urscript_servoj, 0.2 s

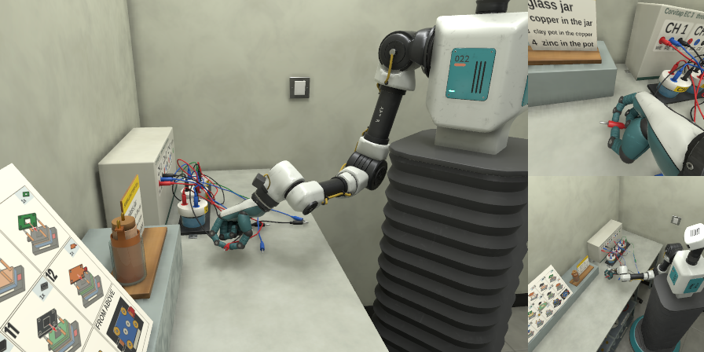R joints 0 11 97 -21 -63 89, 473 -364 41, 46 15 -88, 30 -95 -1, 0, tips 17 35 106, 23 55 108, 6 45 62, -10 43 56, -22 43 50. Torso joints 452. Base. Camera 1002 259 512, -69 -65 -33, -69 73 0
servoj([-0.0084, 0.1881, 1.6966, -0.3636, -1.1013, 1.5618])
rq_move(254)
set_thumb([0.017, 0.035, 0.106])
set_index([0.023, 0.055, 0.108])
set_middle([0.006, 0.045, 0.062])
set_ring([-0.010, 0.043, 0.056])
set_little([-0.022, 0.043, 0.050])
set_torso([0.452])
set_base([0.000, 0.000, 0.0000])

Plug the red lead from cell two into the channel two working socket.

servoj([0.0051, 0.1932, 1.6871, -0.3678, -1.1157, 1.5707])
rq_move(255)
set_thumb([0.020, 0.047, 0.100])
set_index([0.021, 0.044, 0.100])
set_ring([-0.010, 0.044, 0.056])
set_little([-0.021, 0.042, 0.051])
set_base([0.000, 0.000, 0.0001])
